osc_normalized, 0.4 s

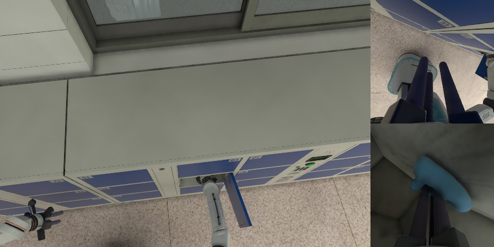R 783 -458 401, 76 31 -57, -53 -22 -82, 13. L 401 197 760, 24 -24 -94, 66 -67 34, 30. Camera 343 -408 2153, 37 3 -93, 6 -100 0

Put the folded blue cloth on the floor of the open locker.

[0.013, 0.001, 0.056, -0.004, -0.004, 0.002, 0.31, 0.002, -0.002, -0.001, 0.000, 0.000, 0.000, 0.49]
